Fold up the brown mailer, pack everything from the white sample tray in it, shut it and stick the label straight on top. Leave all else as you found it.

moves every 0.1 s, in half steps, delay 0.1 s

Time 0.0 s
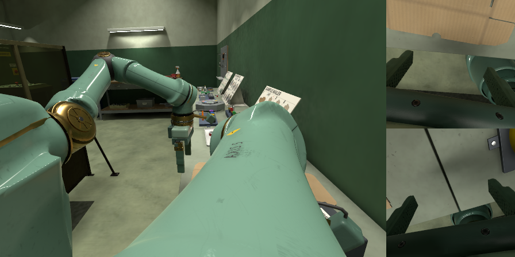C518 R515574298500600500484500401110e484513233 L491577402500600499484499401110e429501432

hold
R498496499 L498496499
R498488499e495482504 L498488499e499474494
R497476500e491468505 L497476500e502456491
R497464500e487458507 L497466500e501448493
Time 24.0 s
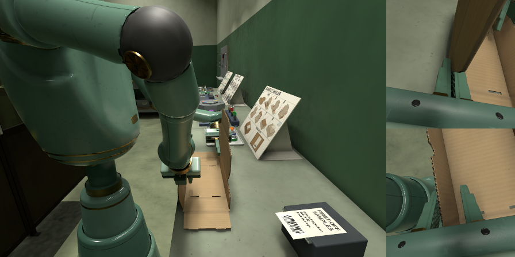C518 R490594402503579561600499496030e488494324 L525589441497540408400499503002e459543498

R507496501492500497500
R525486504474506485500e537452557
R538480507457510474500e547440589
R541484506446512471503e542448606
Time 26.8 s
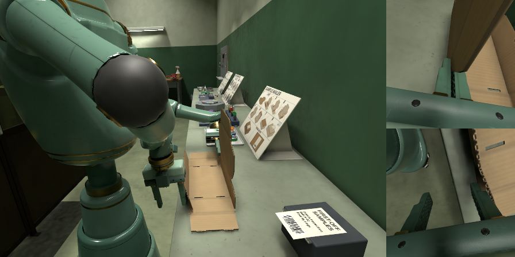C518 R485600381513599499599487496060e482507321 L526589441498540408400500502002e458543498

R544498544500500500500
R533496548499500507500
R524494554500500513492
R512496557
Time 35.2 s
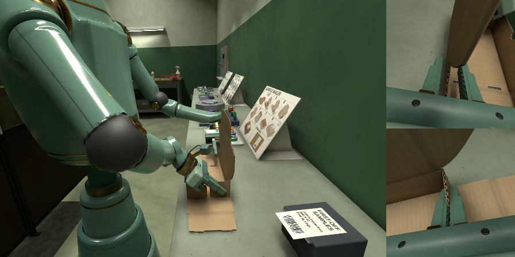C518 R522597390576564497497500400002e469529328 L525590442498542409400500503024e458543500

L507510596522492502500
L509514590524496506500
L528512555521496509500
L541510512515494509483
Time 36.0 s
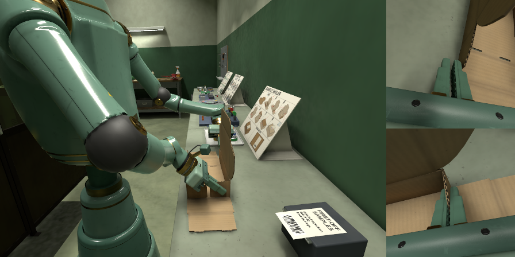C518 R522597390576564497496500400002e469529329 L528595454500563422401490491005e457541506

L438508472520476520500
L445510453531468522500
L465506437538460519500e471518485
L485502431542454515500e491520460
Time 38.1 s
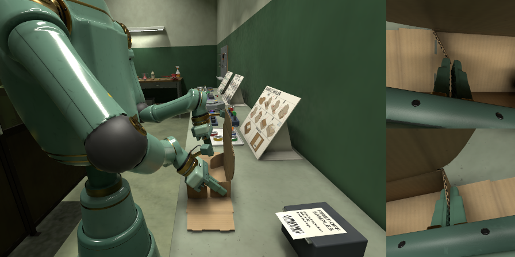C518 R522597389577564496496499400002e469529329 L513585436524597491482496402005e439552475

L392490551498476509500e397504516
L393508556501486506500e396498543
L408528553
L446566537
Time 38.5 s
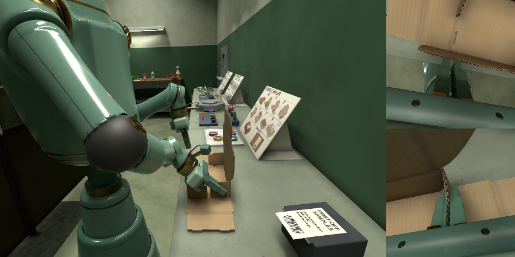C518 R522597389577564496496499400002e469529329 L489583448520598493500493400005e413552482

L487594520
L525574517
L551532516
L562508508
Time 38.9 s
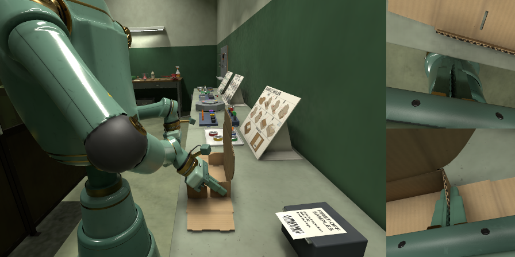C518 R522597389577564496496499400002e469529328 L488598453520598494500494400005e415552491

L563502493
L558500474
L550498458e554504466
L534498446502500507500e551500454
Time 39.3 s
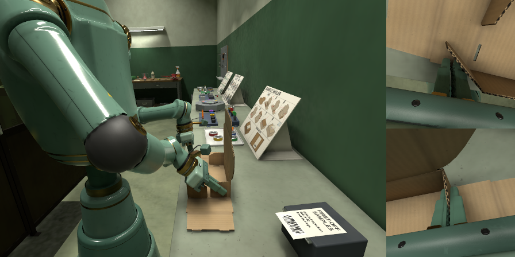C518 R522597389576564496495499400002e469529328 L500599450519598494500494400004e427553485

L518500441505500514500
L497500432505500519500e538496431
L478500437507500521500e530494445
L462498451507500518500e513496464
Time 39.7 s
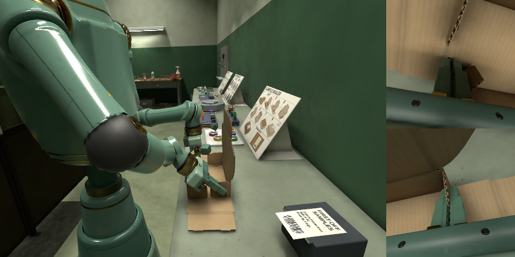C518 R522597390576564496496499400002e469529328 L503599437509600497500497400005e435552473

L455498463505498514500e501498483
L467502480504500508500e496500495
L488502493502500504500e498500499
hold
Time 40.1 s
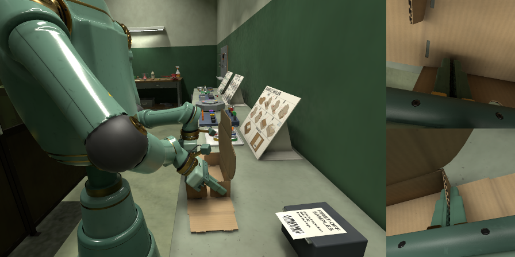C518 R522597390576565497496499400002e469529328 L496599431501600500500500400005e435552471

hold
L515456514489500501500e502500507
L528416532477500500500e507500513
L536412561470500500500e506500525
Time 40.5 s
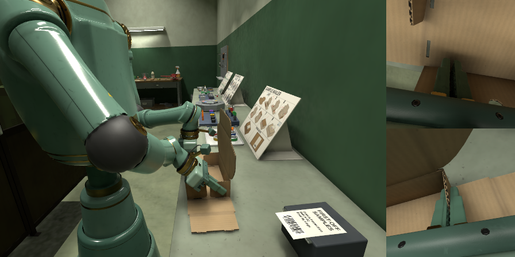C518 R522597390576565497496500400002e469529328 L497593433500600495501495400005e436552472

L537430587466500502500e506502535
L531462607464500500500e501502554
L521490620467500500500e494502574
R501506496506502499500 L515508625470500500500e490498578
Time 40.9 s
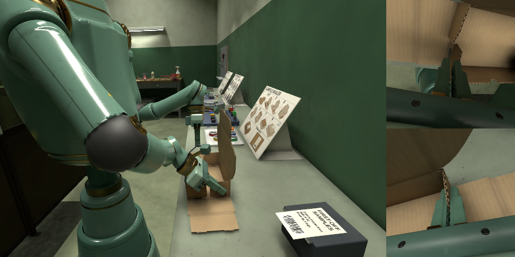C518 R522597390576565497496500400002e469529329 L504581452500595470501470405005e436552483

R499506494513502500500 L513514624470500500500e493494571
R501506493516500499500 L510522609467500500500e498492554
R499506494516500499500 L507536589470500500500e503494535
L504566554500500500500e502502491
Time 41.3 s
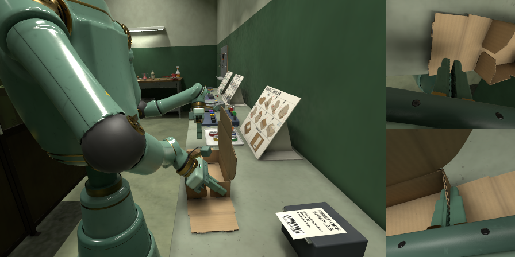C518 R522597390576565502496507400002e468528326 L506584474500587451500451413005e435551494

R500506497 L501588518528500499500
L500566470508500499500
L500528437477500500500
R501506498496502499500 L499488429476498499500e499504469
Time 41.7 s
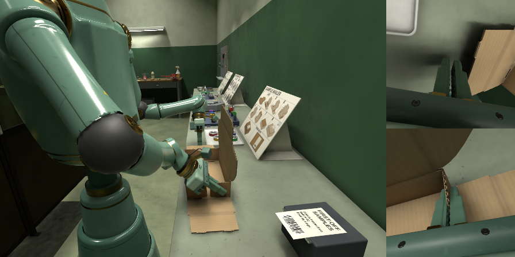C518 R522597389576565504496511401002e468527325 L506599479500588452500452412005e436552490

R500506500490500500500 L500458434e493504467
R498506506490498500500 L501444430502500497500e490502467
R497506508493498499500 L500442432509500495520e488502466
R498506506496498499500 L502444438522496482500
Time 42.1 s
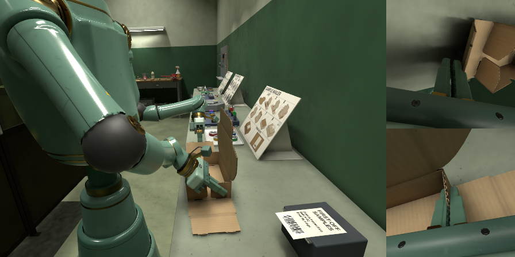C518 R522597389576565498495502400002e468528327 L506592465502583444500444417004e434553484

R498506506500498500500 L508448448536490467531
R496506505500498500500 L515456458543488460500e452502471
L521466466546486457510e455500496
L524474466547486453500e461500505
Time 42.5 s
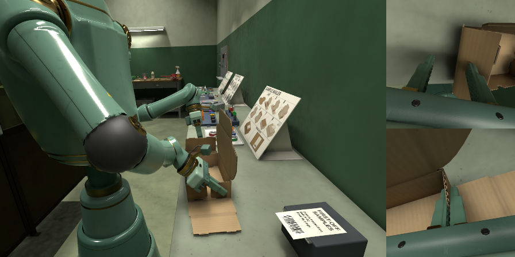C518 R522597389577564496496499400002e469529328 L508582455522591465496465406050e427553476

L523480460544488450500e468500508
L522496452531490453500e477500517
L519512449521494456500e482500524
L511532456509498462500e486500532
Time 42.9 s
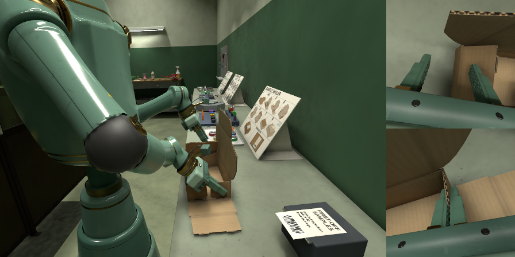C518 R522597389577564496496499400002e469529328 L514579445556583498500497400059e420553478

L507544465502500468500e490500533
L503552480499502482500e496498528
L499556494e503498520
L500552510e503498522
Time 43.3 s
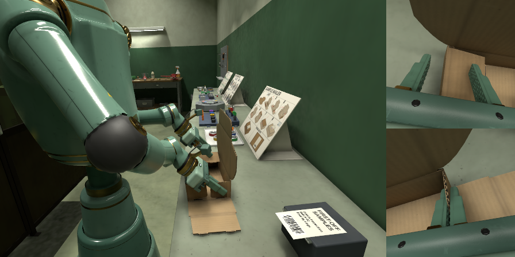C518 R522597389576564496496499400002e469529328 L515588439571571501500500400060e419553484

L500544520500500500480e503500522
L499526517
hold
hold
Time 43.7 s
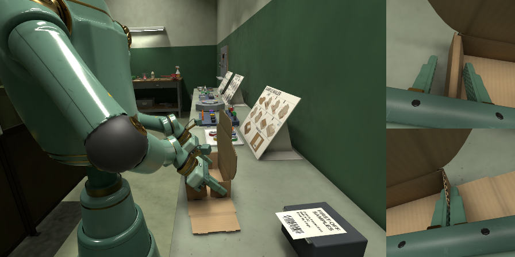C518 R522597390576565497496499400002e469529328 L515595442571570500500500400041e419553487

L500502503502500501460
hold
hold
L497506500
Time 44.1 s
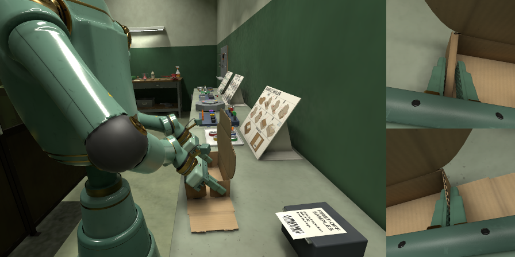C518 R521597390576565497497500400002e469529328 L515595442571570500501499400009e419553486

hold
hold
L500514500502504501508
L502524501
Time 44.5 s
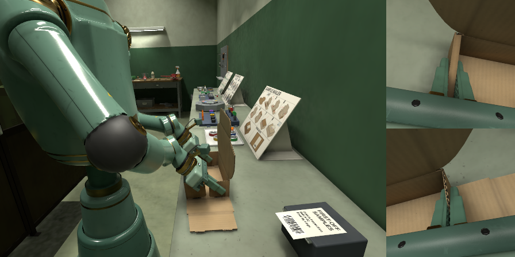C518 R521597390576565497497500400002e469529328 L515595442571571501502500400010e419553486

L502530501500504500508
L502532501
hold
hold
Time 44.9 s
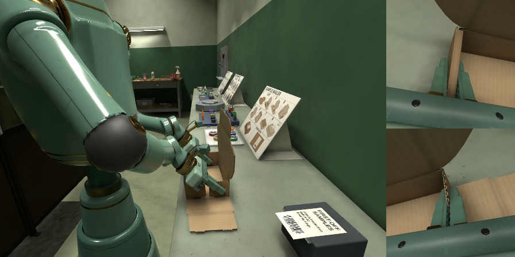C518 R521597390576565497497500400002e469529329 L515598442569572501502500400010e420553486

L503522502
hold
hold
hold
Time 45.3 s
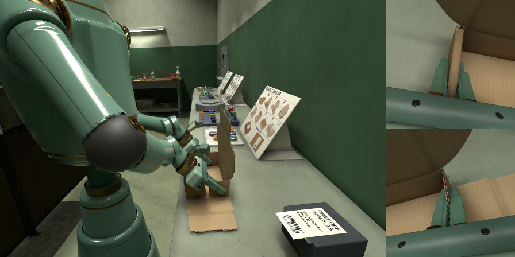C518 R521597390576565497497500400002e469529329 L515598442569573501502500400010e420553485

R503502500500500500500
hold
hold
hold
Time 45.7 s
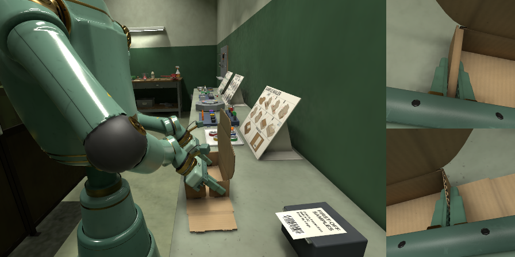C518 R521597390576565498497499400002e469529328 L515598442568573501501500400010e420553486

R502500501
hold
hold
hold
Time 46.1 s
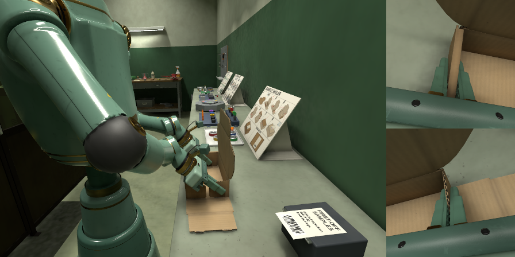C518 R521597390576565497497499400002e469529329 L515598442568573501501500400010e420553486

R504500501500500500526 L503520502502502491490
hold
hold
L505520504
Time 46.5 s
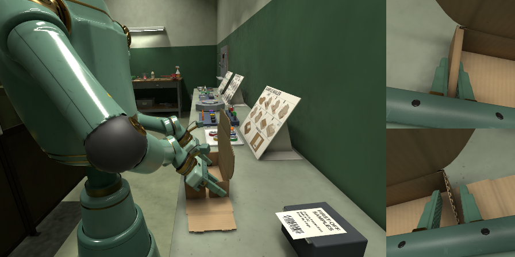C518 R521597390576565497497499400028e469529329 L515598442568573501501500400009e420553485

R493494499
R463466499502500504500
R436438498501498508500e479492461
R432432500499494512500e484488462
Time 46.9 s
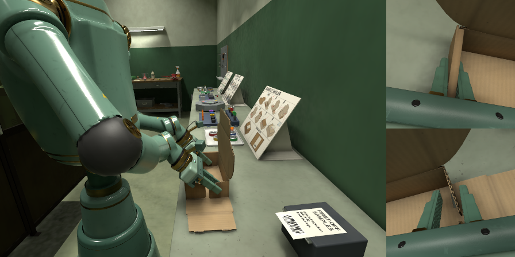C518 R516592390575566498497500400028e467529326 L515598442568573501501500400009e420553485

R445444496502492517500e489480461
R474472475518488532500e500444432
R498496448532486547494e497404402 L505518504
R506506414538484552500e477382389 L505512504
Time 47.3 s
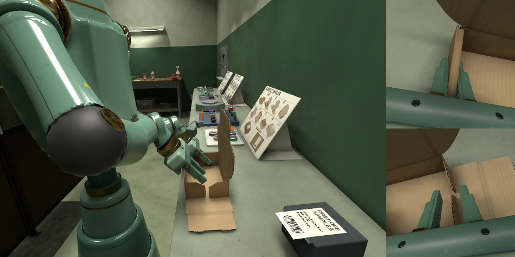C518 R506583387562578509504508400028e465523315 L515598442568573501501500400009e420553485

R508504398538484549490 L505506504501502493500
R508500411531488539500 L505504504498502493500
R510500432524492528500e487428465 L505504504496502492500
R508504441520492526500e502438481 L504504505493500492500
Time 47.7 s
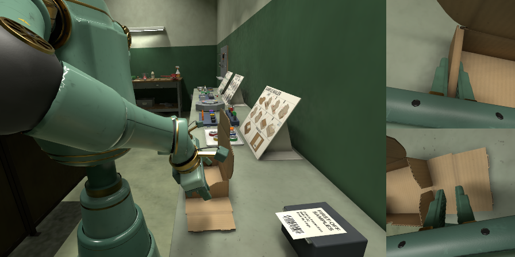C518 R507584366530589535507535407016e459497295 L515598442569573499501498400009e420553487

R508506441519494525494 L504504505492500494500
R509508449517494523500 L505504504492502494500
R508508461519494525500e497506500 L505502504493502492500
R505508471520492526500e495526504 L505502504493500492500
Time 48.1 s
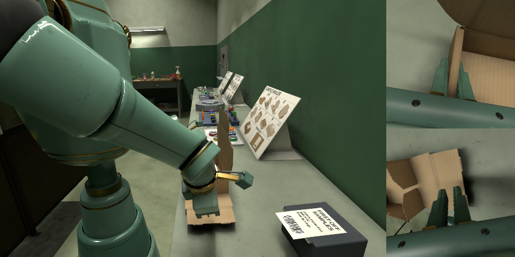C518 R508586356514587547504547412010e460491293 L515598442569572495501492400009e419553488

R501512473519492525497e497536508 L505504504495500494500
R502546481495494516500 L503504502496500495500
R501582493470498507500
R500570530489500501500
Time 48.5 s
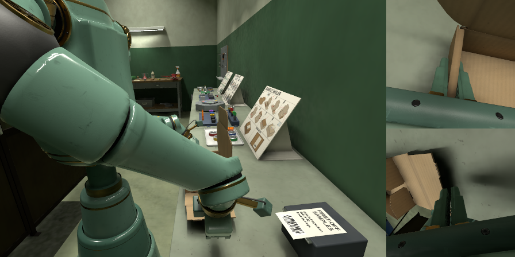C518 R509593351499587550500550413004e461497295 L515598443569572493501489401009e419553490

R501532561523500500500
R499490570527500498500 L503504502505500494500
R500460566511502499504 L504504501511500493500
R499444573500502497500 L503504492511500493500
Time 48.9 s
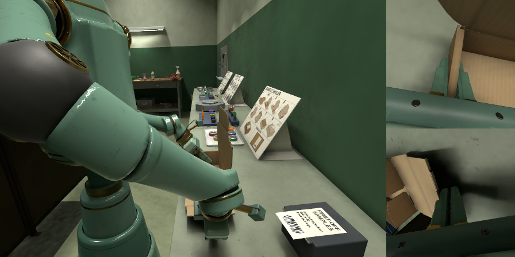C518 R508597361499582557501557418004e464504301 L515598443569573495501493400009e419553490

R501442567495502494518e530454503 L502504494508502493500
R503448555485504486500e543436510 L502504494505500494500
R504458541477506480500e543436516
R502462534474506478527e524466511 L502504494501500493500
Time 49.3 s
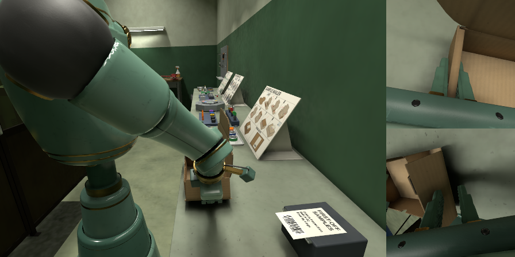C518 R509585374509588547503547412023e472491302 L515598443569573500500500400009e420553487

R507466533465508470500e507514511
R517470531458512460510e512540524
R527474534455514453500e532542547
R528476542458514450500e549546574
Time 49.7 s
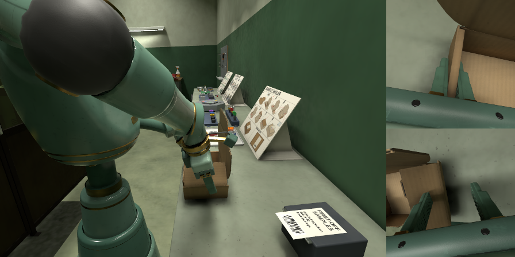C518 R512579380535592519505518402060e476496308 L515598443569572499499500400009e420553487

R526490551467512452500
R521508554479508456500
R515526549491504460500 L501504498501498493500
R508542539498502466500
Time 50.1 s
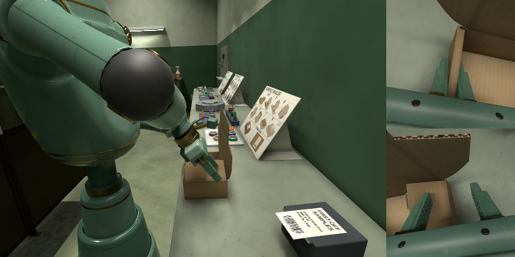C518 R517581390564577500500499400060e482510324 L515598443569573500500500400009e420553487

R503552525502500478500e492546539
R499554512e495528526
R499552494e493516512
R499548482500498500480e492512501
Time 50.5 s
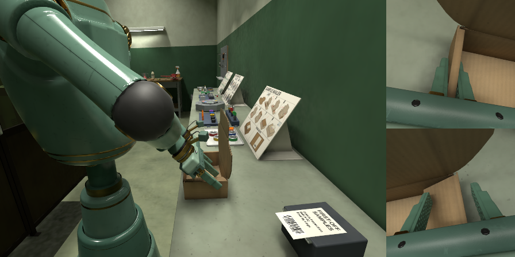C518 R517592392571571500500500400060e480517330 L515598443568573500500500400009e420553486

R498530483
R497512490
hold
R498502499499500502460
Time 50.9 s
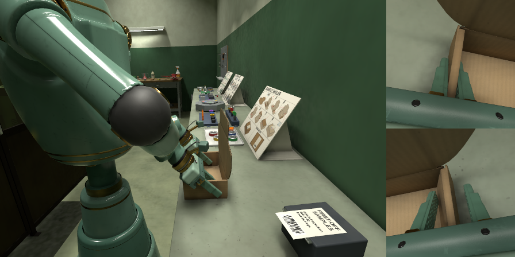C518 R517596390571570501501500400041e479518329 L515598443568573499499500400009e420553487

R501500498
hold
hold
L503504502
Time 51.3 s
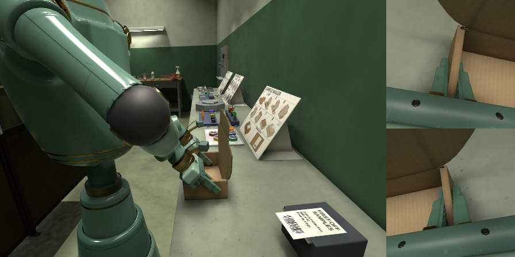C518 R517595390571571500500500400009e479518329 L515598442568573500500499400009e420553486

hold
hold
R499512502500500500508
R500522500
R500528500502500501508
